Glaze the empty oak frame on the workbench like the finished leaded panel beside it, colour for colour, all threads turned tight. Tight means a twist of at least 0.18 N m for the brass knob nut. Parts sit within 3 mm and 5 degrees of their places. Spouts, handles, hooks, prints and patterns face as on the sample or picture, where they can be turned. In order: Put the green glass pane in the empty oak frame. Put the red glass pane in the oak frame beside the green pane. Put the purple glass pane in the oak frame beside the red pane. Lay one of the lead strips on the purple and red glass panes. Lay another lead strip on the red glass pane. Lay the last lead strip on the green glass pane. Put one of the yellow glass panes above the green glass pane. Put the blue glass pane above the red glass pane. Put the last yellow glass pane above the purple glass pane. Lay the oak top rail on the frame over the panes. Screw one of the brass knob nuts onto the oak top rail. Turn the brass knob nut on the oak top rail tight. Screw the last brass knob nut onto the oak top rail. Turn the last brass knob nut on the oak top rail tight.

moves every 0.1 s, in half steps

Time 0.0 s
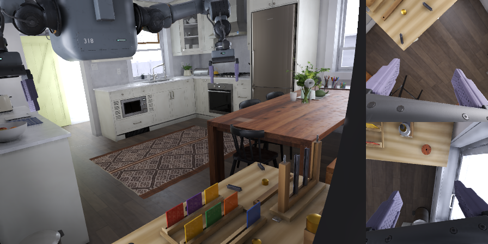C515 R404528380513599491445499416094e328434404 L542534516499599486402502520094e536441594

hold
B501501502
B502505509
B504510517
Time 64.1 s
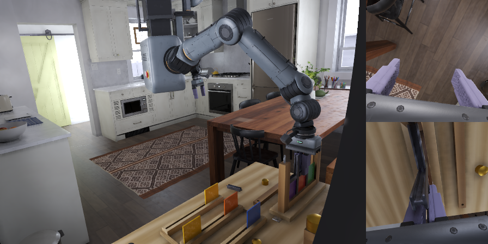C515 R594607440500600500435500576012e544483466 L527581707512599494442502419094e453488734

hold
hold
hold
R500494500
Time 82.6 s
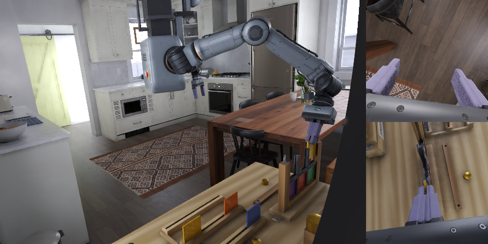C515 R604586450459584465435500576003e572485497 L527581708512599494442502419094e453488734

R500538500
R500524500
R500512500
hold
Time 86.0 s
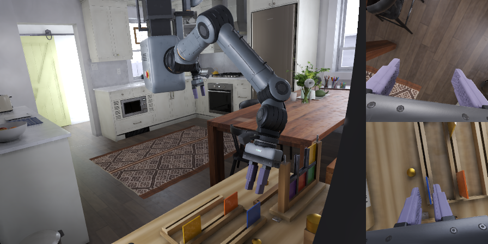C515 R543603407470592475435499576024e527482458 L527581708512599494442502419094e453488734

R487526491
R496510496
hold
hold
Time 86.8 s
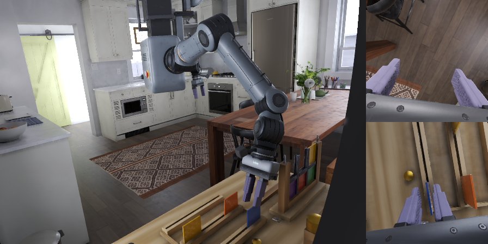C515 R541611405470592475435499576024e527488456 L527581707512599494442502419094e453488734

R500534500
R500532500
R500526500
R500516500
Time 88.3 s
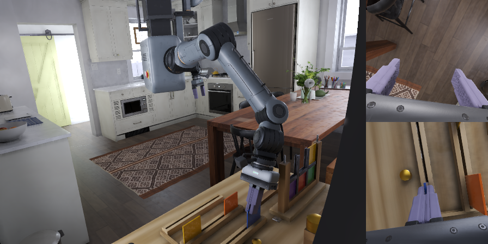C515 R541617405470592475435500576003e527494455 L527581707512599494442502419094e453488734

R500460500
R501434499
R500412500
R501402501
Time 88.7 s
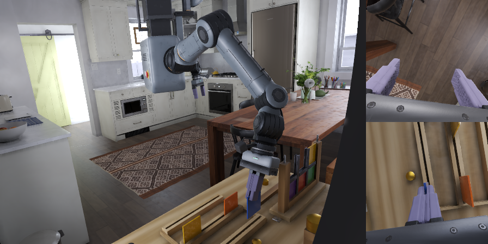C515 R541604405470592474435500576003e526482458 L527581708512599494442502419094e453488734

R504402504
R515402511e493428532
R529404518e499436534
R541410526500500500500e503444535
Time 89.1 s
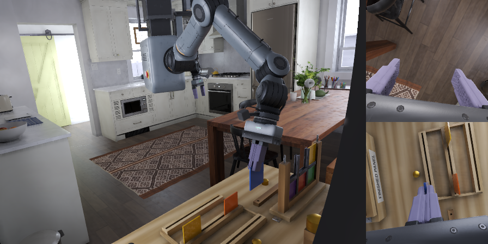C515 R545582408470592474435500576003e525466464 L527581707512599494442502419094e453488734

R551414533
R557416538
R560420541
R566430543
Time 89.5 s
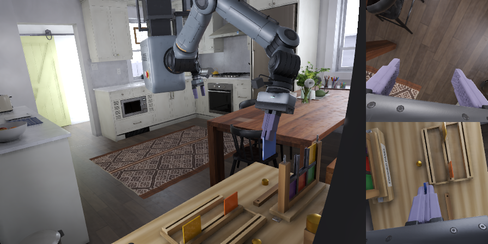C515 R557563416471592474435500576003e527457472 L527581707512599494442502419094e453488734

R573442547
R579466552
R587492556e560508529
R585522555e566522525
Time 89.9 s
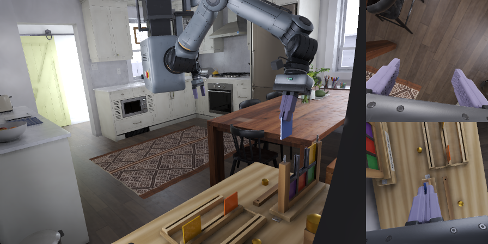C515 R574555427470592474435500576003e536455479 L527581707512599494442502419094e453488734

R579542552
R563554543
R551554533
R531546520
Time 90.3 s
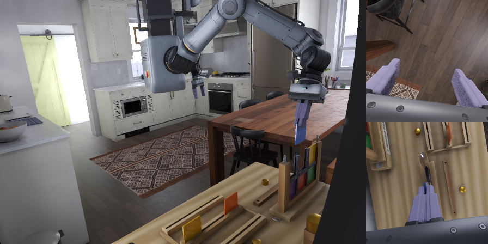C515 R589566437470592474435500576003e549463482 L527581708512599494442502419094e453488734

R513536509
R506518503
R503504500
hold
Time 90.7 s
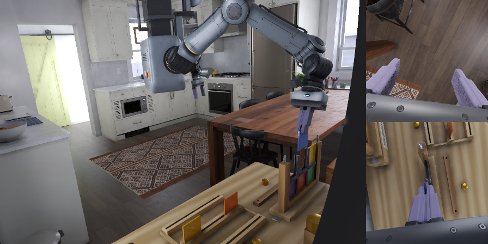C515 R591571438470592475435500576003e551466482 L527581707512599494442502419094e453488734

hold
R499508499
R500516500
R500518500
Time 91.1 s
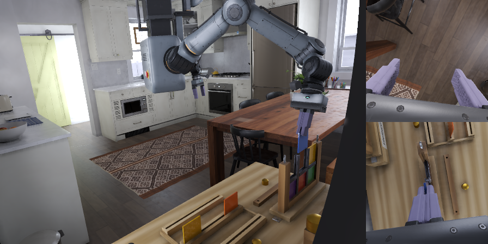C515 R591573438470592475435500576003e552467481 L527581707512599494442502419094e453488734

R500520500
R500528500
R500538500
R500550500
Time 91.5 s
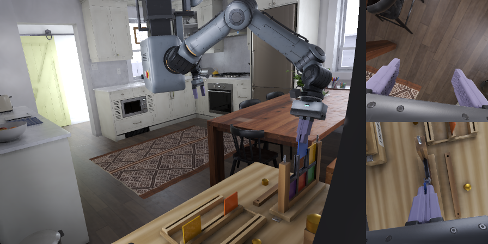C515 R591580438470592475435500576003e553471480 L527581707512599494442502419094e453488734

R500556500
R500546500
R500534500
R500524500
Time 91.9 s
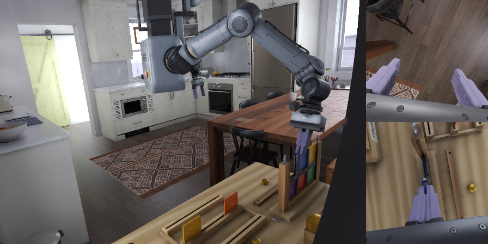C515 R590590438470592475435500576003e556477479 L527581707512599494442502419094e453488734

R500518500
R501510501
R500504500
hold
hold
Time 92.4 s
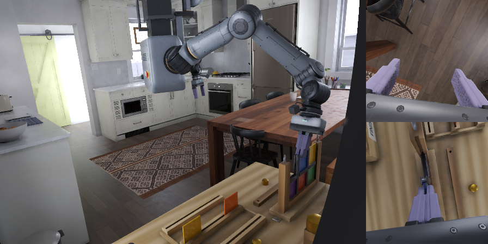C515 R591591438470592474435500576003e556479478 L527581707512599494442502419094e453488734

R500500500500502500521
hold
R500500500500500500500
hold
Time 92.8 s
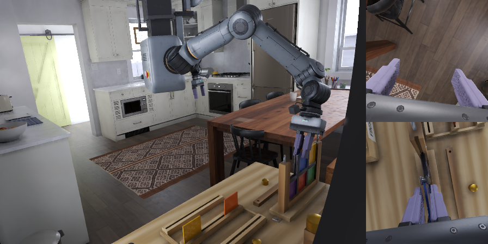C515 R591591438470592475435500576022e556479478 L527581707512599494442502419094e453488734

hold
hold
R500490500
R500472500
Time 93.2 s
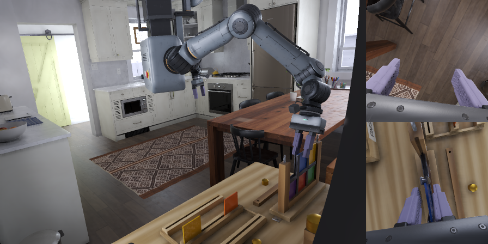C515 R591590438470592475435500576024e556479478 L527581708512599494442502419094e453488734

R491456495e488466505
R475446489499500501500e476456503
R454440480497500503500
R433440470495500506500
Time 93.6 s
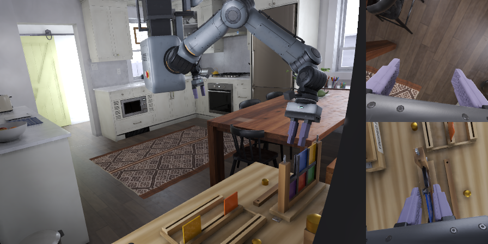C515 R583578435469591473435500576024e550470478 L527581708512599494442502419094e452488734

R419450462495500506500
R407466460496500507500
R401482457496500507500
R400492456495500506500e454476488
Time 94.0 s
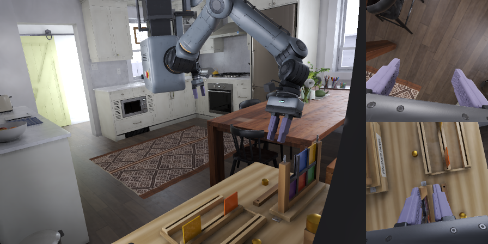C515 R563571425465589470435500576024e538461474 L527581707512599494442502419094e452488734

R401500457495500506500e461480492
R401506457495500506500
R403514456495500506500
R404524457495500506500
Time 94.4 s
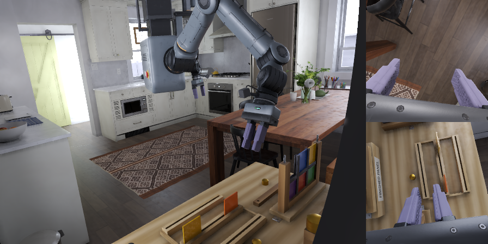C515 R541573416461586467435500576024e529458472 L527581707512599494442502419094e452488734

R407534460495500506500
R412544461495500506500
R416554462495500506500e500534476
R420560463495500506500
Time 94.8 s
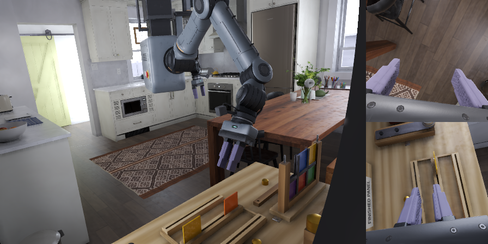C515 R522584407457583464435500576024e526463467 L527581707512599494442502419094e452488734

R422564465495500506500
R423566466495500506500
R426566469495500506500
R430562470496500504500
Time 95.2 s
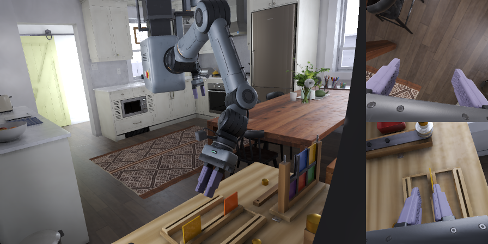C515 R505599400454580461435500576024e526475460 L527581707512599494442502419094e453488734

R441552473496500504500
R458536481
R475520489499500501500
R491508495
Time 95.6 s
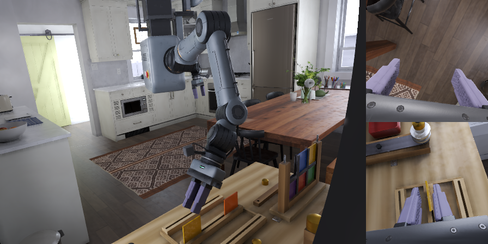C515 R497606396452578460435500576024e525483457 L527581707512599494442502419094e453488734

hold
hold
hold
R497500495
R491500489
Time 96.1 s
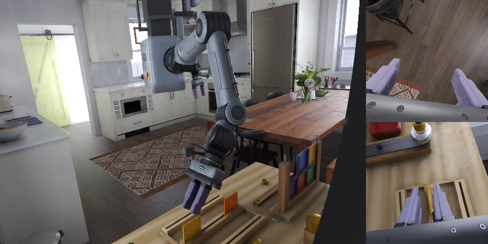C515 R496606395452578460435500576024e525484457 L527581707512599494442502419094e453488734

R493500493499498501500
R499500499
hold
hold
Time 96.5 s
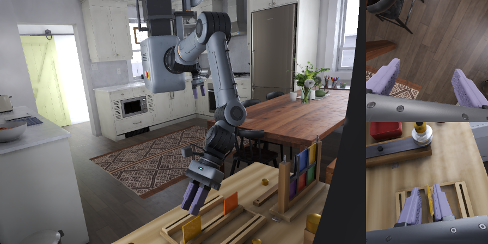C515 R496606395452577459435500576024e525484457 L527581707512599494442502419094e453488734

R500516500
R500532500500502497500
R500538503
R500534500500500500500
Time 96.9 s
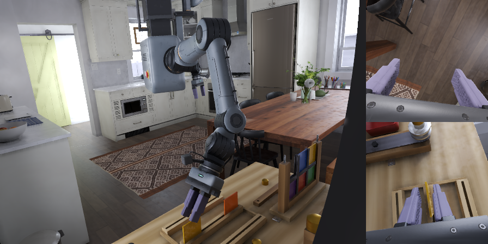C515 R496612395452578459435500576024e525489455 L527581707512599494442502419094e453488734

R500530500
R500526500
R500516500
hold
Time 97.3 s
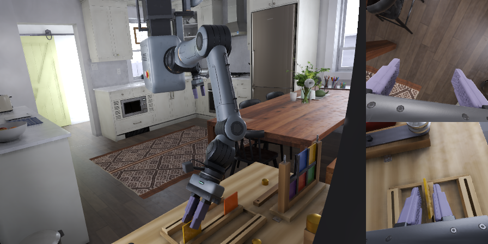C515 R496617395452578459435500576024e525494454 L527581707512599494442502419094e453488734

hold
R500500500500500500476
hold
hold
hold
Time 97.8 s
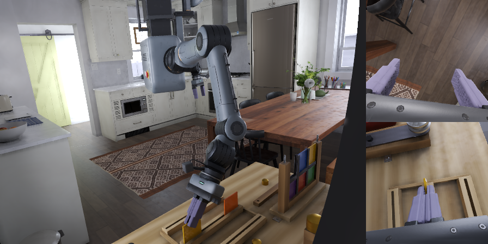C515 R496617395452578459435500576003e525494454 L527581707512599494442502419094e453488734

hold
hold
R500496500
R500482500
R504466501
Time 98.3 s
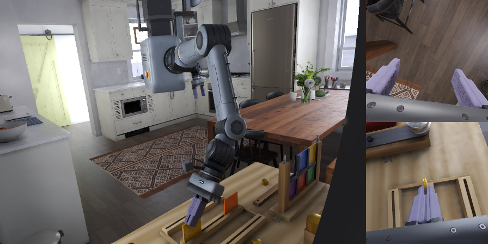C515 R496615395452578459435500576003e525492454 L527581708512599494442502419094e453488734

R517450505
R533440514
R548430519
R558422522
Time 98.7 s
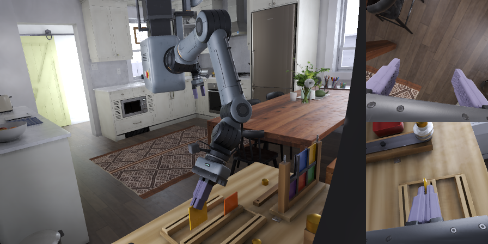C515 R502602397453578459435500576003e525481458 L527581707512599494442502419094e453488734

R562418524
R562418524
R561420525
R564420525e510446536
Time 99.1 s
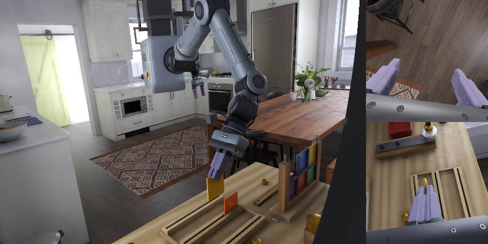C515 R516584403453578459435500576003e526467465 L527581707512599494442502419094e453488734

R566424525
R572430527
R577440531
R584450532
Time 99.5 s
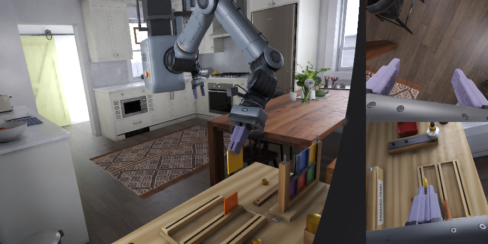C515 R532569409453578459435500576003e529458472 L527581707512599494442502419094e453488734

R590462535
R594476536e548506524
R597488539e557514527
R597496539e561522525
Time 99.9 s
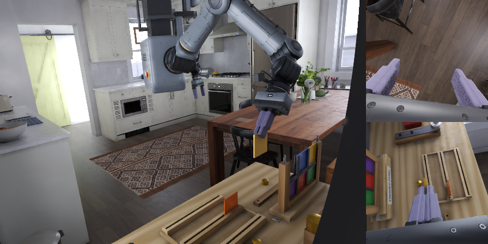C515 R553562417452578459435500576003e539459477 L527581707512599494442502419094e453488734

R598500537e564526528
R597502536e564530533
R582516531
R564530525
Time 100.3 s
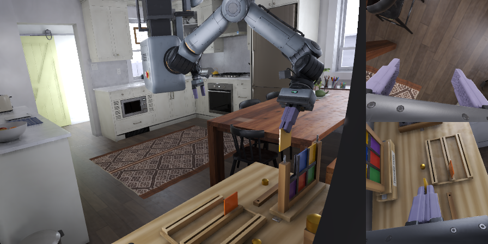C515 R573564425452578459435500576003e553466484 L527581708512599494442502419094e453488734

R536532514
R514530505
R503518500
R500506500
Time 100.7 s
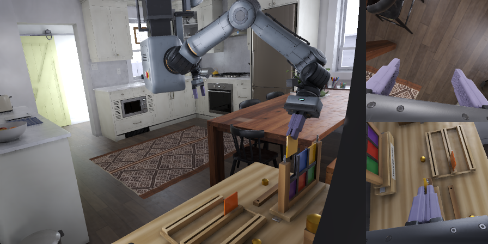C515 R578570427452578459435500576003e558471485 L527581707512599494442502419094e453488734

hold
hold
R500508500
R500516500
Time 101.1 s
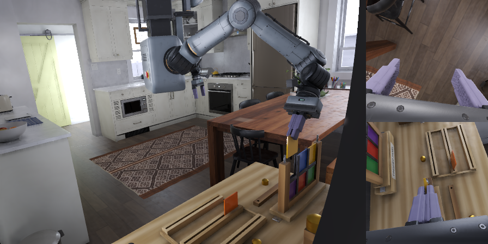C515 R578571427452578459435500576003e558472485 L527581707512599494442502419094e452488734

R501518501
R500520500
R500528500
R500540500
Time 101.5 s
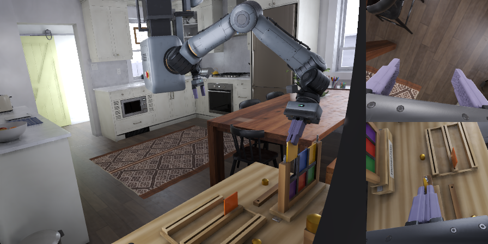C515 R578576427452578459435500576003e559475484 L527581707512599494442502419094e452488734

R500550500
R500554500
R500546500
R500536500
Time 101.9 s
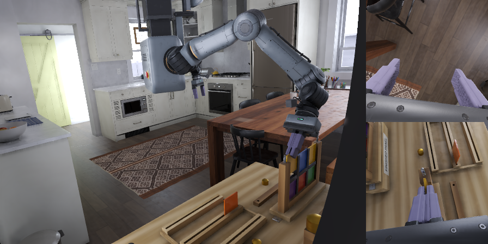C515 R578586427452578459435500576003e562482483 L527581708512599494442502419094e452488734

R500526500
R500518500
R500508500
hold
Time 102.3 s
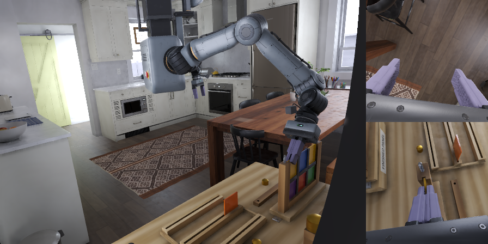C515 R578591427452578459435500576003e562485483 L527581708512599494442502419094e452488734

hold
R500500500500500500534
hold
hold
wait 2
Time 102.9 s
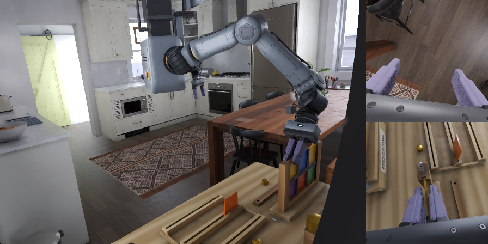C515 R578591427452578459435500576021e562485483 L527581707512599494442502419094e452488734

hold
hold
hold
R500490500
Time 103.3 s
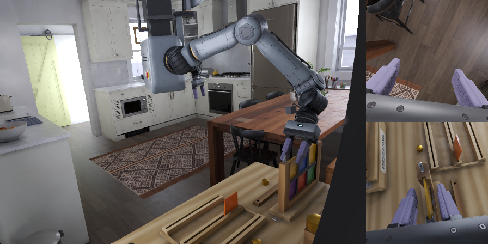C515 R578590427452578459435500576037e562485483 L527581707512599494442502419094e452488734

R500474500
R501462501500492500500
R502462507500480500500
R501466514500462500500e475438507
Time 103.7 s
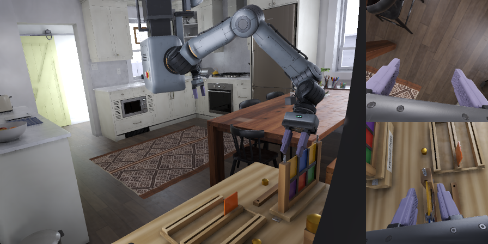C515 R578583428457578454427500569037e559478483 L527581707512599494442502419094e452488734

R501474520500444500500
R501482525500434500500
R502492531500432500500e456448492
R503500532500430500500e449462479
